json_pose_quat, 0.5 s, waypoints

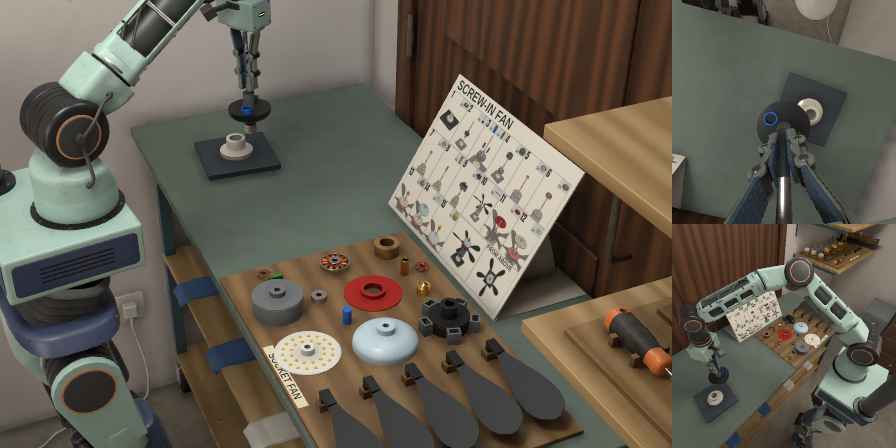R 498 352 214, 0 -1 -100, -39 92 -1, 9. Base. Camera -299 -1432 1122, 41 73 -54, 87 -49 -1
{"arm": {"position": [0.498, 0.352, 0.214], "rotation": [0.001, 0.199, -0.980, 0.004], "gripper": 0.009}, "base": [0.000, 0.000, 0.000]}

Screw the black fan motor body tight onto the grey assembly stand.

{"arm": {"position": [0.488, 0.411, 0.191], "rotation": [0.000, 0.374, -0.928, -0.004], "gripper": 0.002}}
